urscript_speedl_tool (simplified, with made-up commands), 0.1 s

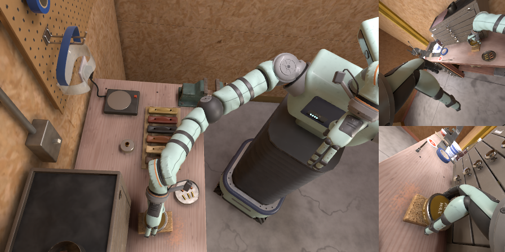R -8 858 138, 0 100 0, -26 0 -96, 70, tips 12 -8 104, 18 75 106, 3 76 106. L 375 540 260, 0 100 0, 56 0 83, 81, tips 13 10 103, 18 -89 104, 3 -89 105. Camera 915, 10 87 48, 99 -11 0

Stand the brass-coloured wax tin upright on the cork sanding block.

right: speedl(in_tool([-0.004, 0.002, 0.045, 0.00, 0.00, 0.00]), a=5)
right: rq_move(80)
right: set_thumb([0.000, 0.000, 0.000])
right: set_index([0.000, 0.000, 0.000])
right: set_middle([0.000, 0.000, 0.000])
left: speedl(in_tool([0.000, 0.000, 0.000, 0.00, 0.00, 0.00]), a=5)
left: rq_move(0)
left: set_thumb([0.000, 0.000, 0.000])
left: set_index([0.000, 0.000, 0.000])
left: set_middle([0.000, 0.000, 0.000])
